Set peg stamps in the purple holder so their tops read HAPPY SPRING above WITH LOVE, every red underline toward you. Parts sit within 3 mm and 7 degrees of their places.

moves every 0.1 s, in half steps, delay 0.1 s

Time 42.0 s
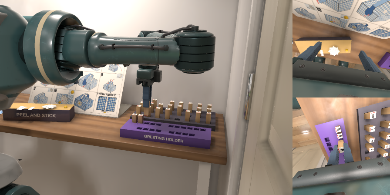C515 R507570461500600500526500597015e529515390 L422557496500600500597500476110e350504513

R500538500
R500534500
R500532500
R499526499
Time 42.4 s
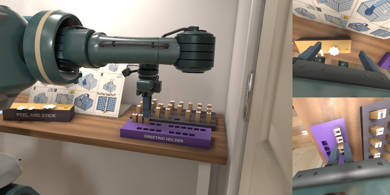C515 R507578461500600500526500597015e529515390 L422557496500600500597500476110e350504513

R500518500500500500513
hold
R500502500
hold
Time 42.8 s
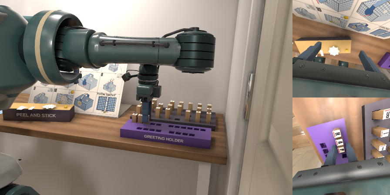C515 R507582461500600500526500597028e529515390 L422557496500600500597500476110e350504513

R500496500
R500472500
R501450504
R509454525
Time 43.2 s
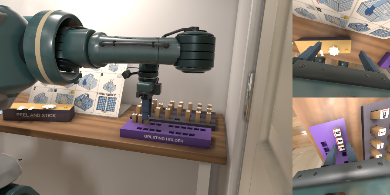C515 R507578461500600500526500597028e529515390 L422557496500600500597500476110e350504513

R520472549
R533488581e515520573
R541498606e512522597
R545504616500498500500e506522605
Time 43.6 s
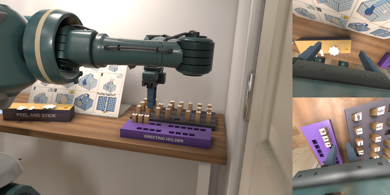C515 R513572477500600500526500597028e532519405 L422557496500600500597500476110e350504513

R545508613e498520602
R536508591
R522510561
R513508532
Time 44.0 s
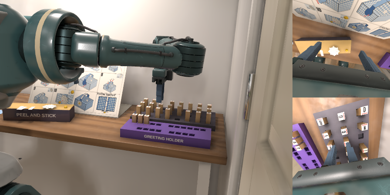C515 R520574495499600499525501597028e531522420 L422557496500600500597500476110e350504513

hold
hold
hold
hold
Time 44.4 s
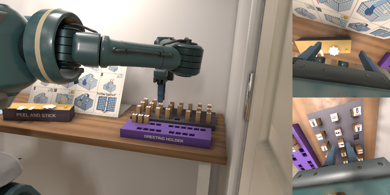C515 R521574498500600500525500597028e530523424 L422557496500600500597500476110e350504513

hold
R501500499
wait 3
R500520500
R501538499
R501538499
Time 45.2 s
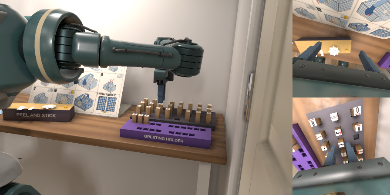C515 R521576498500600500525500597028e530523423 L422557496500600500597500476110e350504513

R500526500500502500472
hold
hold
R500500500
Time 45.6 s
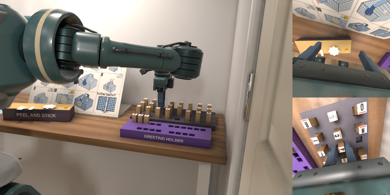C515 R521582498500600500526500597019e530525423 L422557496500600500597500476110e350504513

hold
hold
R500496500
R500478500
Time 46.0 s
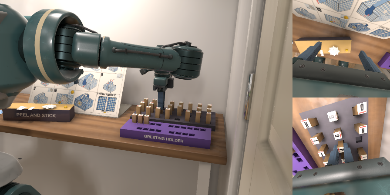C515 R521582498500600500526500597015e530525423 L422557496500600500597500476110e350504513

R500456500
R499438496
R498430489
R493444466
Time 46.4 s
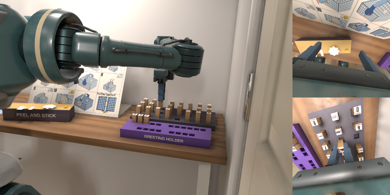C515 R521572497500600500526500597015e530523423 L422557496500600500597500476110e350504513

R485468438
R478488412
R474500397
R473504390
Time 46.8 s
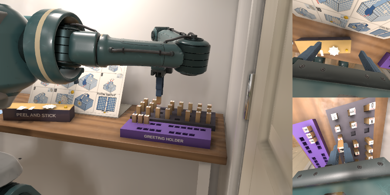C515 R518565482500600500526500597015e532520412 L422557496500600500597500476110e350504513

R472504391
R478506415
R485508441
R492506470
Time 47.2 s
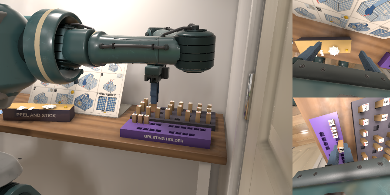C515 R513566462500600500526500597015e529515390 L422557496500600500597500476110e350504513

hold
hold
hold
R501524499
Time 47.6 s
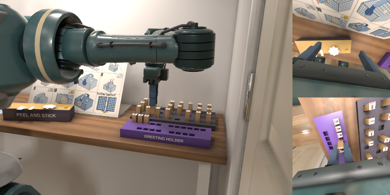C515 R512567460500600500526500597015e528513386 L422557496500600500597500476110e349504513

R503544497
R503546497
R501538499
R500534500
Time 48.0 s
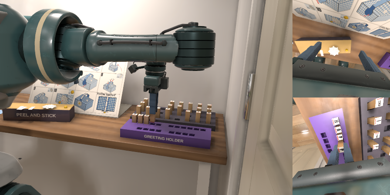C515 R512575459500600500526500597015e528513386 L422557496500600500597500476110e350504513

R499532501
R499528499
R499518499499500501513
hold
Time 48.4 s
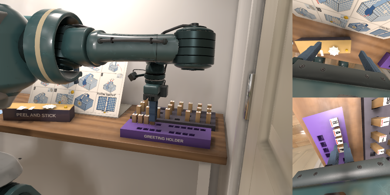C515 R512581459500600500526500597015e528513387 L422557496500600500597500476110e350504513

hold
R500500500
R501496501
R501472501e500504497
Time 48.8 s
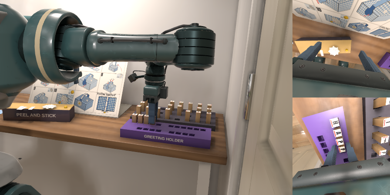C515 R512582459500600500526500597028e528513387 L422557496500600500597500476110e350504513

R504450502500502500500e499506496
R523454514500522500500
R547472528500546500500
R575488548500574500500
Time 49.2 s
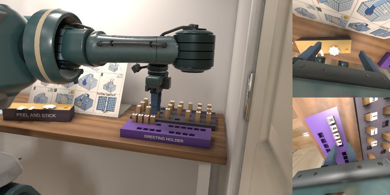C515 R516573461500600500537500593028e528514387 L422557496500600500597500476110e350504513

R596498562500594500500
R605502569500604500500
R607504568500606500500
R607504568500606500500
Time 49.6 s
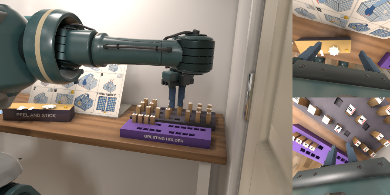C515 R539573476499600500592501539028e531518401 L422557496500600500597500476110e350504513

R604504568500602497500
R584506554500582497500
R558508537501556499500e497506551
R530506519501530499500e499500528
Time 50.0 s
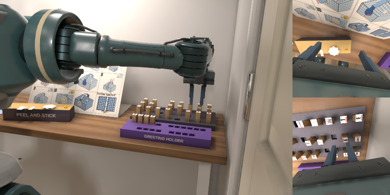C515 R555574486499600500598501482028e531521414 L422557496500600500597500476110e349504513

R511502506e501494510
Re500498500
hold
hold
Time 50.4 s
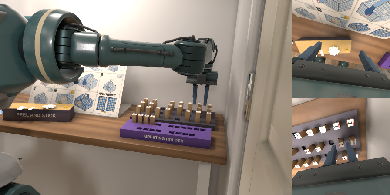C515 R558574488500600500597500474028e531521418 L422557496500600500597500476110e349504513

R500520500
R499538499
R499538499
R500526500500500500472
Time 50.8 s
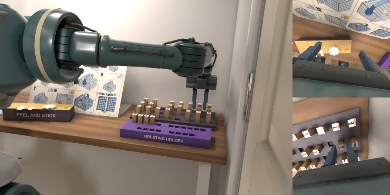C515 R558579488500600500597500474028e531522417 L422557496500600500597500476110e350504513

R500514500
hold
hold
R500496500
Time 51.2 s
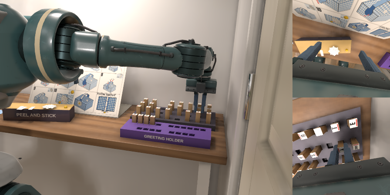C515 R558582488500600500597500474015e531523417 L422557496500600500597500476110e350504513

R500478500
R500456500500498500500
R497438497499482499500
R490430492499466499500
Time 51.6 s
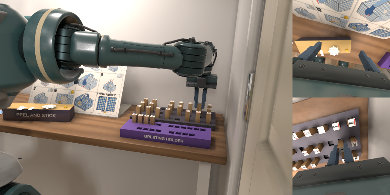C515 R558576488500600500597500476015e531522417 L422557496500600500597500476110e350504513

R473444479500454500500
R451468463500444500500
R431486447500428500500
R417498438499414501500
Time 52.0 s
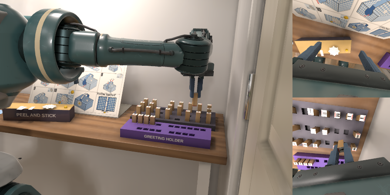C515 R550565482501600501599499514015e532519411 L422557496500600500597500476110e350504513

R410504433499408501500
R407504433499408501500
R407504433499408501500
R411504434499410501500e488490438
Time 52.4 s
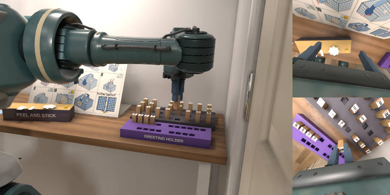C515 R531565468501600500568499573015e530516395 L422557496500600500597500476110e350504513

R429506448499428501500
R452508465499450501500
R475506482499474501500
R492502494
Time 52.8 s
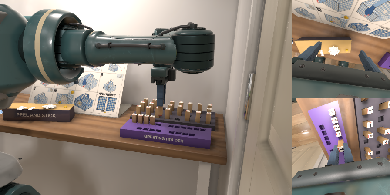C515 R518567458501600500527500596015e527514384 L422557496500600500597500476110e349504513

hold
hold
R499522501
R499544501
R500546503
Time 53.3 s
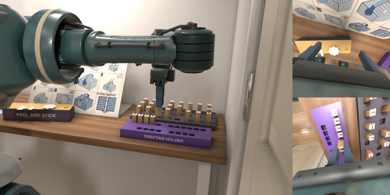C515 R517570458500600500526500597015e527514384 L422557496500600500597500476110e349504513

R501538501
R500534500
R500532500
R500526500
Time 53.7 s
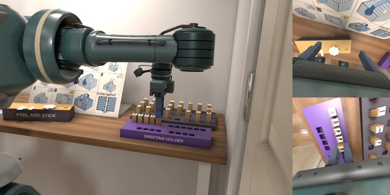C515 R517578458500600500526500597015e527514384 L422557496500600500597500476110e349504513

R500518500501500501513
R499508501
hold
R500500500
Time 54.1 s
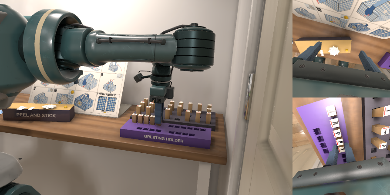C515 R517582458500600501526499597028e528514385 L422557496500600500597500476110e349504513

R500496500
R500472500
R503450503499502499500
R512454516499522499500
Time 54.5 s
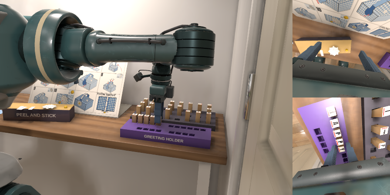C515 R517579458500600501526499597028e527513384 L422557496500600500597500476110e349504513

R524472535499546501500
R535488557500572503500
R547498573500594500500
R551502581500604500500
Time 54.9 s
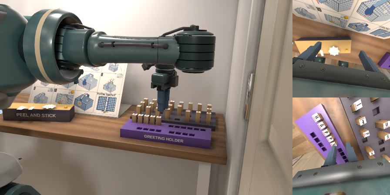C515 R522572465499600500555500583028e529515391 L422557496500600500597500476110e350504513

R552502582500606500500
R554504584500608500500e507516583
R553504579501604499500e502510579
R541506563501582499500
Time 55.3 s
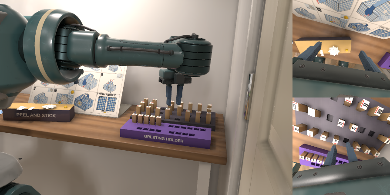C515 R533573483499600500598501520028e532520408 L422557496500600500597500476110e350504513

R526510541500556500500
R516506521500530497500
R507502507
hold
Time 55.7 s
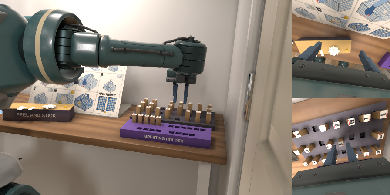C515 R539574493500600500597500475028e531521418 L422557496500600500597500476110e350504513

hold
R500520500501500501500
R500538500
R500538500
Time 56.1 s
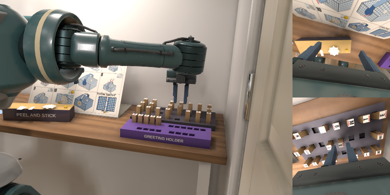C515 R539576493500600500597500474028e531522418 L422557496500600500597500476110e350504513

R500526500500500500472
R500514500
hold
hold
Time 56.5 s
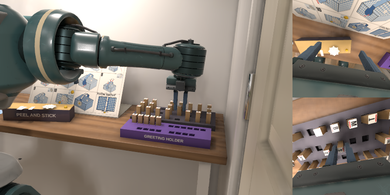C515 R540582493500600500597500474018e531523418 L422557496500600500597500476110e349504513

hold
hold
R500496500
R500478500
R500456500500502500500
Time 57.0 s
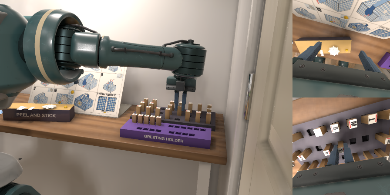C515 R540582493500600500597500474015e531523418 L422557496500600500597500476110e349504513

R499436496500518500500
R496430490500534500500
R492444473500546500500
R485468454499556501500
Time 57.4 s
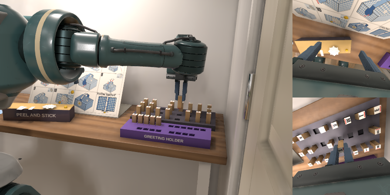C515 R539569492500600501592500462015e531521417 L422557496500600500597500476110e349504513

R479488435499572501500
R476498422499584501500
R473502416500590500500
R473504416501592501500
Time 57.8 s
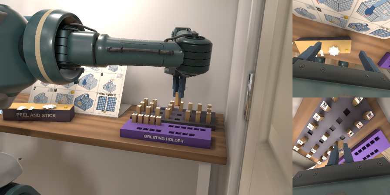C515 R534565477501600500554500416015e531517400 L422557496500600500597500476110e350504513

R473504416500594503500
R474504421500590503500
R478506437499572501500e482490438
R485506457499550501500
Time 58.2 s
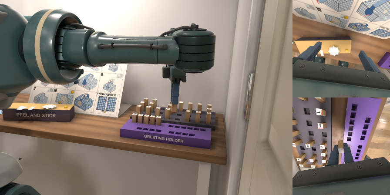C515 R529566461500600500497500400015e528514386 L422557496500600500597500476110e349504513

R494504478499526501500
hold
hold
hold
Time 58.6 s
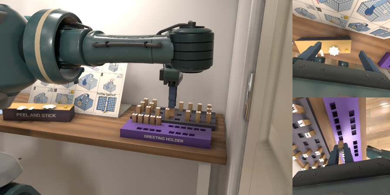C515 R527567455500600500474500403015e526513380 L422557496500600500597500476110e350504513

R500522500
R500544500500502500500
R501548501
R500538503
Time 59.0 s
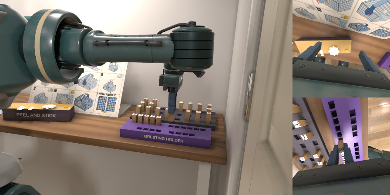C515 R528573455500600499473499404015e526513380 L422557496500600500597500476110e350504513

R499534501
R500532500
R500526500
R500518500503500500513
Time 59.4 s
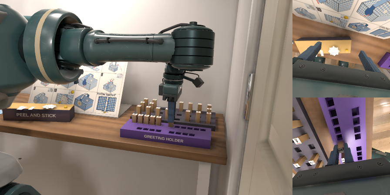C515 R528580455500600499474499404015e526513381 L422557496500600500597500476110e350504513

R500508500
R500502500500500500500
hold
R500496500
